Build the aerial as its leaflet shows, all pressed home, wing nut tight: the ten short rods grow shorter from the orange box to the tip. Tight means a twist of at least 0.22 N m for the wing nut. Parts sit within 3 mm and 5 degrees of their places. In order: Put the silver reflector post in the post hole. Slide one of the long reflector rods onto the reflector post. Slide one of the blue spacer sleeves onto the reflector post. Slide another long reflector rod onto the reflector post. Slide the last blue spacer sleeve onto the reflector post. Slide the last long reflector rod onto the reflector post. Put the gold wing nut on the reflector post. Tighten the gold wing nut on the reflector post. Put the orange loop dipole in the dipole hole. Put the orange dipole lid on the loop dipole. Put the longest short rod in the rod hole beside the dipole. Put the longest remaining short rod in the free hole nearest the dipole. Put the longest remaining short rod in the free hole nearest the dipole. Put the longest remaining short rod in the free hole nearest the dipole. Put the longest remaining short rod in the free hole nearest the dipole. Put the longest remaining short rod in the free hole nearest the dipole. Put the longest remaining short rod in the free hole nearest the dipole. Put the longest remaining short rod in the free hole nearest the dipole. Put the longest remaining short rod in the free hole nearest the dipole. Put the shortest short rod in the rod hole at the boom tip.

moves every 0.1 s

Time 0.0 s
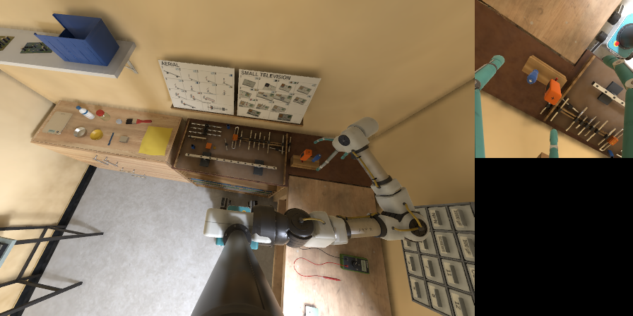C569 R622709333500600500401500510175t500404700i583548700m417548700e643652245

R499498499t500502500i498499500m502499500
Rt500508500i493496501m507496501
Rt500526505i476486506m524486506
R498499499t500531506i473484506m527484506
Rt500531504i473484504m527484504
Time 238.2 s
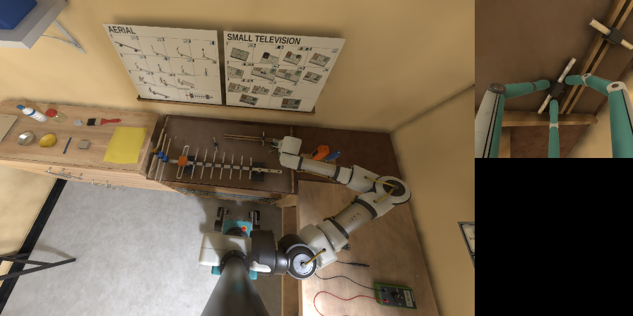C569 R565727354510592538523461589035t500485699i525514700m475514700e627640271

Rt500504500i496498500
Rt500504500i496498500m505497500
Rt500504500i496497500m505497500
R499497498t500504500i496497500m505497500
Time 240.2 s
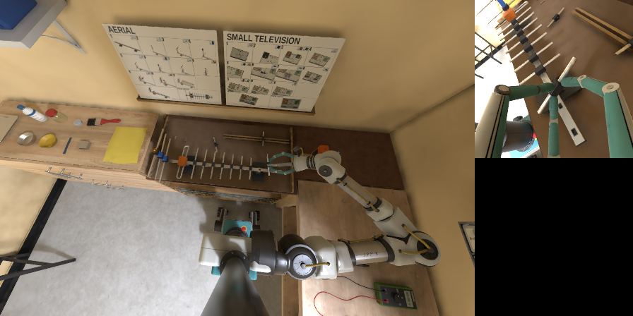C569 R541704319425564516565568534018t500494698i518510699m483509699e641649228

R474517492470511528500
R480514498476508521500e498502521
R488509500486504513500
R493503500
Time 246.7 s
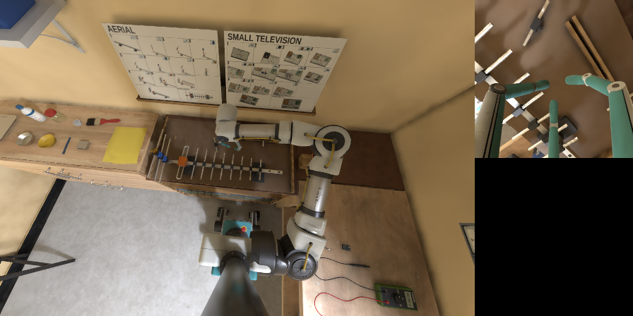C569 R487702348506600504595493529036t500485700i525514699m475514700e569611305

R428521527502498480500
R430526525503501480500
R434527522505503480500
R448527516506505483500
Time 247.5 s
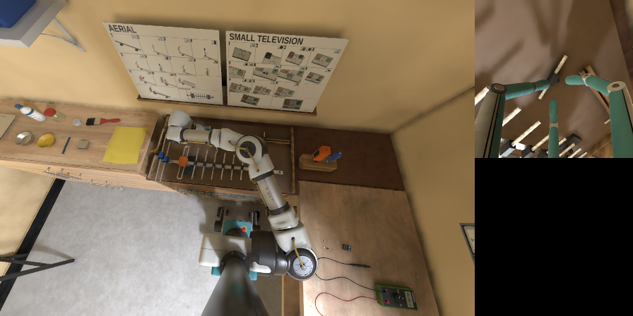C569 R461716359538592509589461522036t500485700i525514699m475514700e512628306

hold
hold
hold
R500499499
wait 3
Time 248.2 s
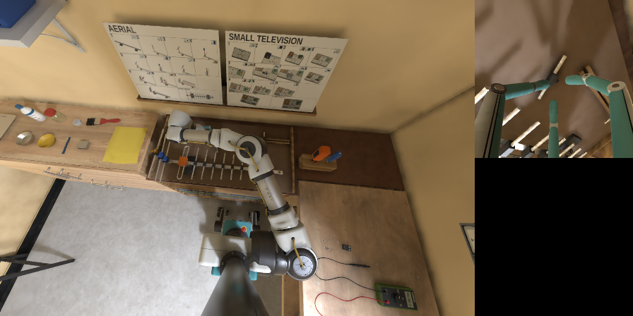C569 R461716359538592509589461522036t500485700i525514699m475514700e511628307

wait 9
R501499498
hold
hold
R501499499
hold
hold
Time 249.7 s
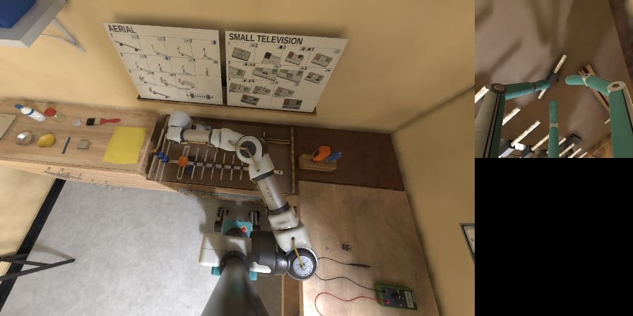C569 R461716359538592509589461522036t500485700i525514699m475514700e511628307

R502510500
R504521500
R506529501
R506527501e504524508
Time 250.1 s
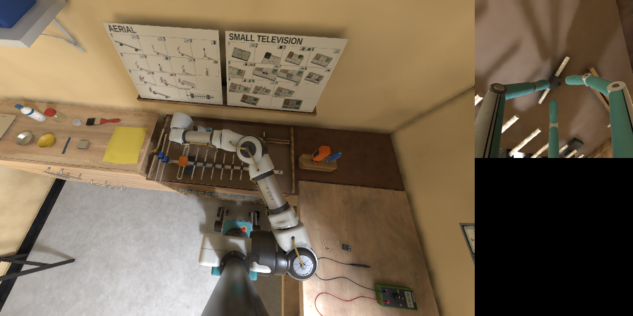C569 R462722359538592509589461522036t500485700i525514699m475514700e512631308

R504517500e504519506
R502509499e503514504
hold
Rt500499500
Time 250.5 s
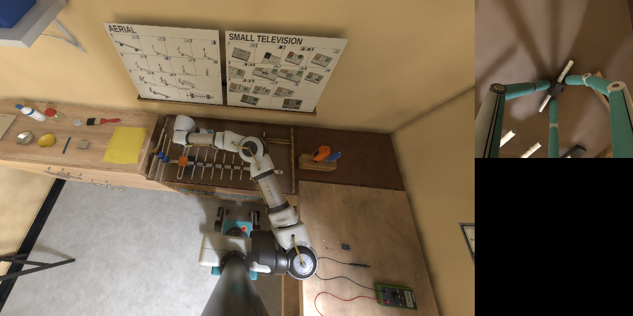C569 R463726360538592509590461522035t500486700i525514699m475514700e513636309

Rt500498500
Rt500503500i498499500m503498500
Rt500504500i496498500m505497500
Ri496498500m505497500
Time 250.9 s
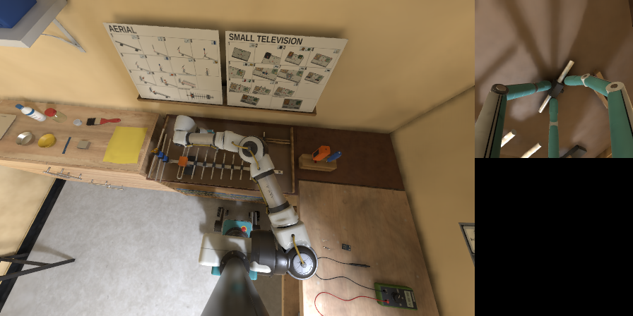C569 R463727360538592509590461522028t500489699i523513699m479512700e514636309

Rt500504500i496498500m505497500
Rt500504500i496498500m505497500
Rt500504500i496498500m505497499
R499497499t500501500i499500500m502499499
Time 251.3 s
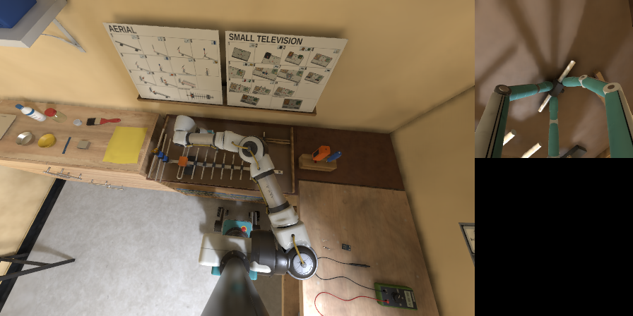C569 R463727360538592509589461522023t500491700i520512700m481511700e514636309

R498488498t500508497i490494497m511494496
R499477497501501501500t500515494i481488493m521488492
R510469496501501505500t500520491i474484489m527484489
R525466494501502510500i474485489
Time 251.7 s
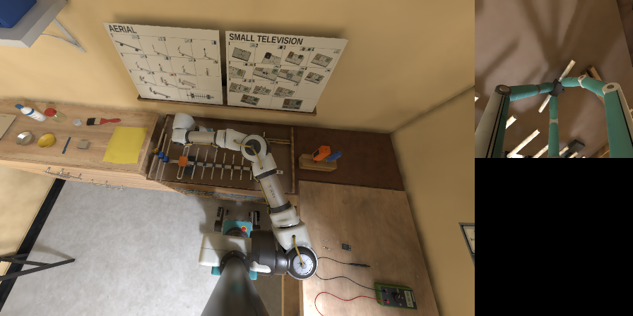C569 R463721360537593510590462521019t500493699i519510699m483510699e516633309

R546465491500502517500m526485489e591464511
R559464486500503523500e617465505
R568465480501503527500e633471494
R570467476501502528500e636483481
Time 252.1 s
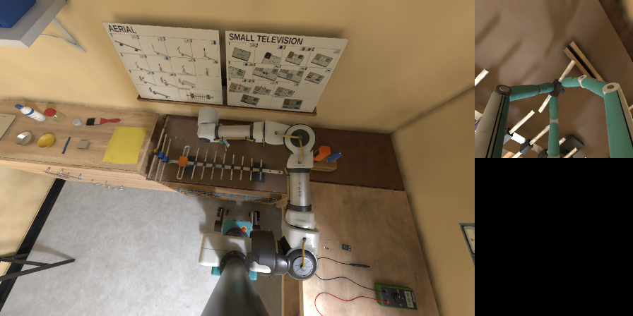C569 R481709355511599511598488518018t500494698i519511699m483510699e551620311

R570471472501502528500e635497468
R568475469501501528500e630512456
R567480466501501529500e626523442
R565483463502501529500e617531429
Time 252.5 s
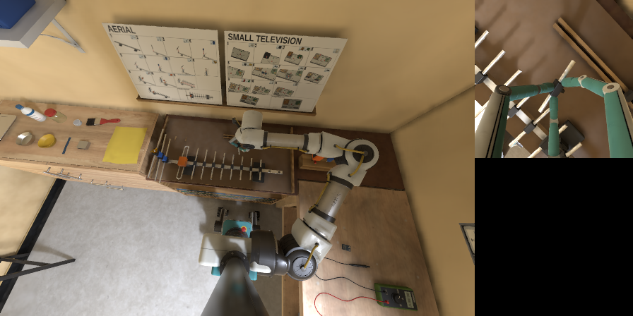C569 R501700345477596513596520517018t500494698i519511699m483510699e595621298

R563487460502501530500
R561491458501501530500
R560497457500501531500
R559501457499502531500
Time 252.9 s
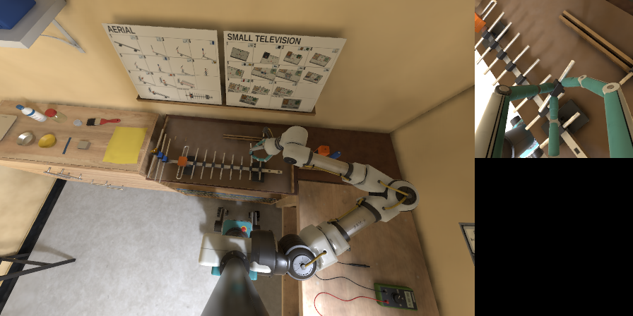C569 R519697332445582515583553516018t500494698i519511699m483510699e628636268

R557507457497503532500t500517493i474486489
R555514458494504532500
R552521463490504533500
R548526470487504532500
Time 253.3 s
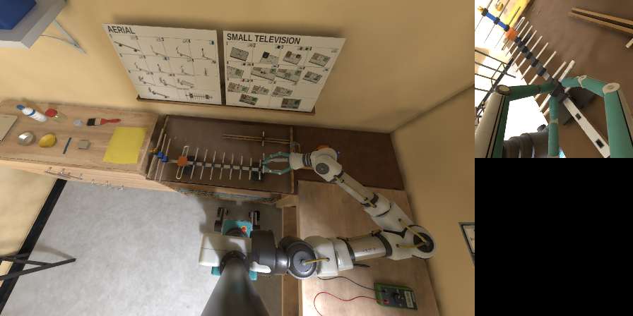C569 R534700320422560514562578510018t500494698i518511699m483509699e640650233

R538528480487504526500
R526526488489502518500
R512518494493501510500
R504509497
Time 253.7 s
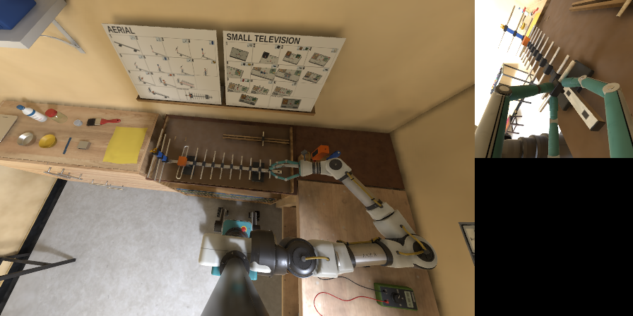C569 R544708314409540511540592497018t500494698i518511699m483509699e641653224

hold
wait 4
R498499499
Rt500516494i474486489m527486489
hold
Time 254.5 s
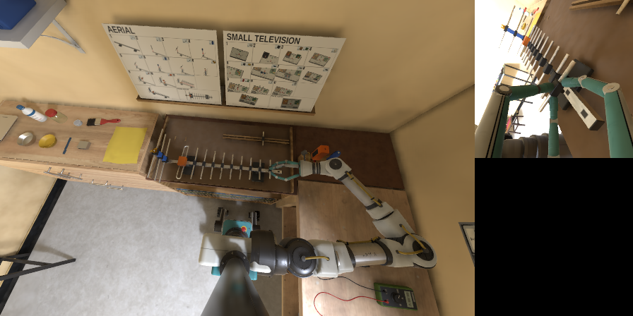C569 R544708314409539510539592496018t500494698i518511699m483510699e641653225

R498499499
hold
hold
R499505499503499502500
R499511498505499503500
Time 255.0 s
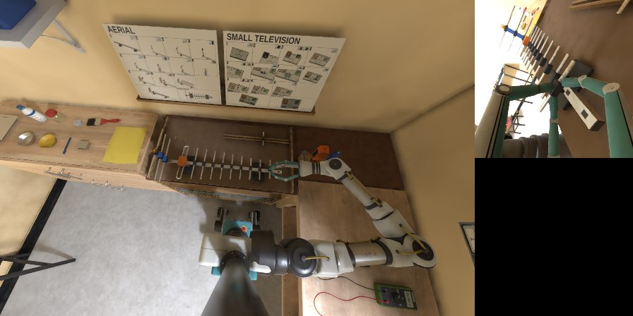C569 R544709314408539510539592496019t500494698i518511699m483510699e641653225

R499516498505500503500
R499515498
R499510498
hold
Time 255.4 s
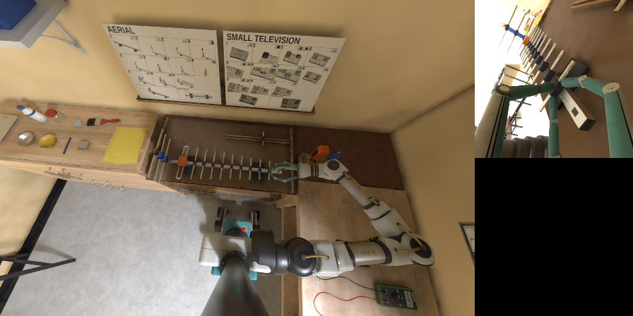C569 R544713314407535512536593500019t500493698i518510699m483509699e641654225

hold
R498501499
hold
R498502499t500522490i468485486m533485485
R498507499t500536481i452475473m549475472
R498513499t500542477i446472466m555472465
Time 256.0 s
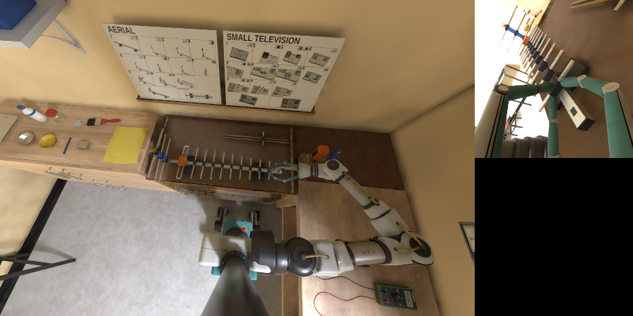C569 R544714314407535512536593501018t500493698i518509698m484507699e641654226

R498518499t500542477i445472466
R498521499t500544476i447471467m554471465
R497519499t500546475m554474466
hold
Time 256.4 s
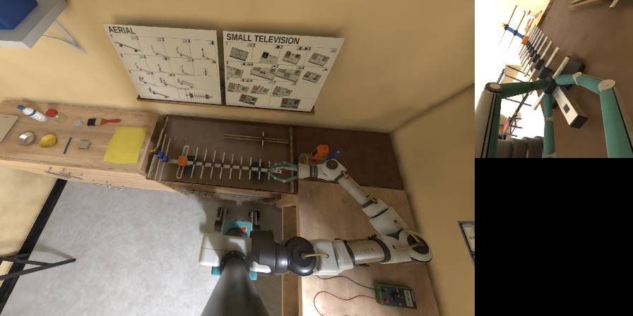C569 R545717315407534512534594501022t500482698i518499697m484497697e641655228

R496506499
R495498499
R495491499
R496488499
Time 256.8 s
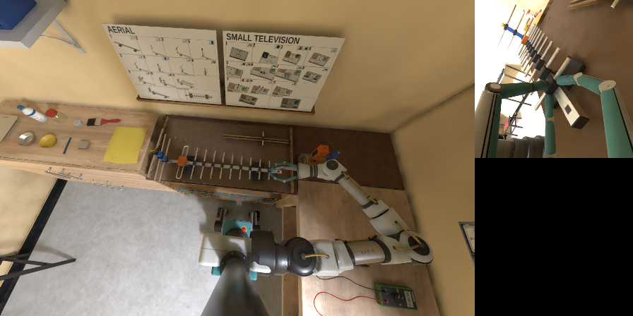C569 R544715314407535512535594500019t500487696i518503698m484502698e641655227

R496489498
Rt500545479i448473467m553473465
hold
R498497499
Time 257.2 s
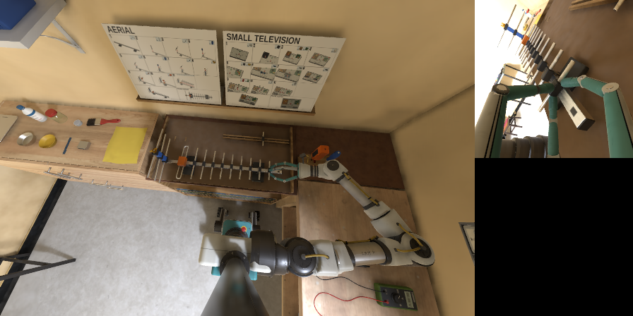C569 R544714314408536512536593500016t500495696i518510698m484508699e641654225

Rt500539480
Rt500511495i475485488m526484487
Rt500489500i516509499m485508499
Rt500486500i515508499
Rt500485500i517509499m484508499
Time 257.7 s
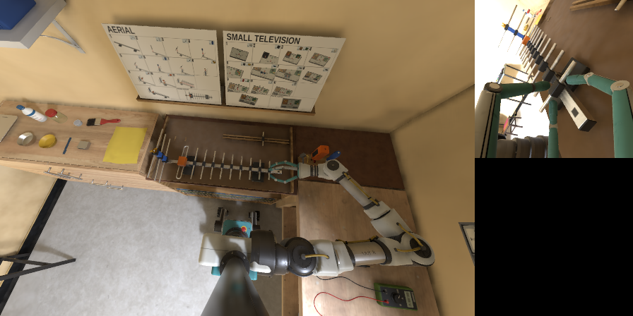C569 R544713314407536512536593500042t500483695i530517697m472514698e641654225

Rt500497501i506503501m490505501
Rt500504503i496498502m501500502
Ri492496502m506498502
Rt500502502i493497501m508497501
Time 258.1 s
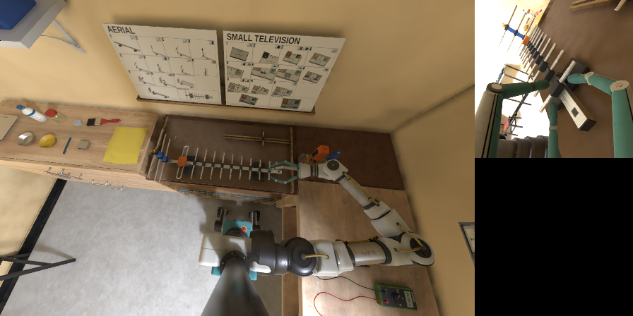C569 R544713314407536512536593500043t500485698i529516699m470516699e641654225

Rt500500501
Ri498499500
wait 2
R509497498
R518493497500500497500
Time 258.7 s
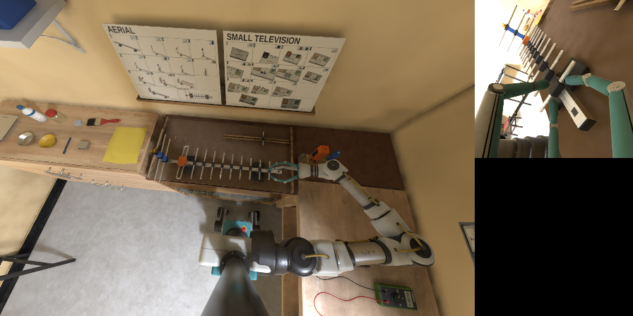C569 R545713314407536512536593500036t500484699i525514699m475514699e641654225

R517482501502502488500
R506472508503504477500
R494470521503504466500
R488475535501504459500e498488542
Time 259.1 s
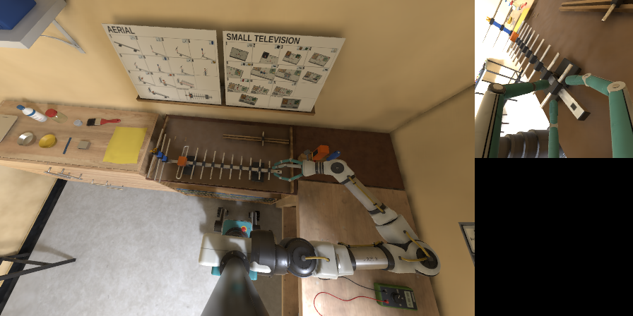C569 R549709315414550515550586501036t500485699i525514699m475514699e641652221

R484486549499504456500e493483575
R482496557498504456500e482475598
R480506560497504458500
R478513561497504461500
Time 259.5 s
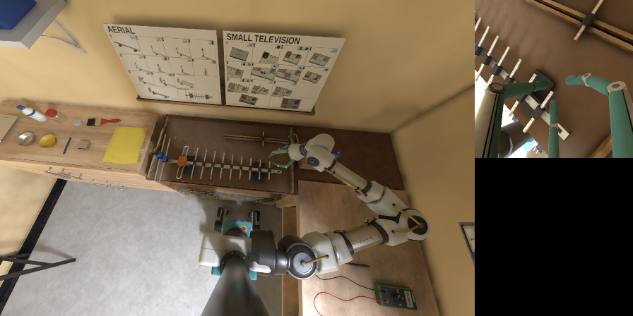C569 R546708334454588515588547497036t500485699i525514699m475514699e636645251

R476519560497505463500
R475522559498506466500e436481595
R479522551499505473500e441487574
R485518540500504481500
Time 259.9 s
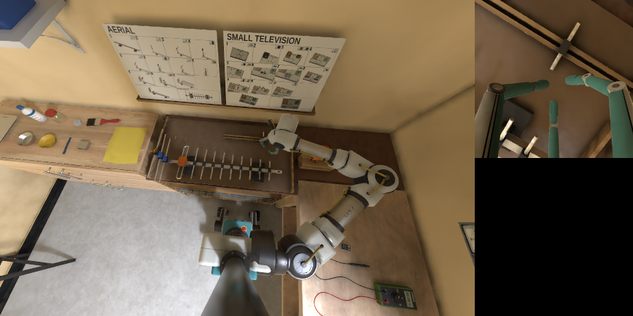C569 R542716353493599513599508491036t500485699i525514699m475514699e616638284

R493511523
R497505510
hold
R500500499501500500500
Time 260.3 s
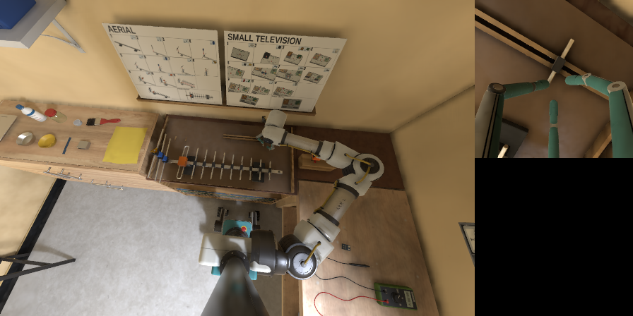C569 R541719360501599513599500489036t500485699i525514699m475514699e610637291

hold
hold
Rt500487500i488493500m512494500
Ri486492501m515492501
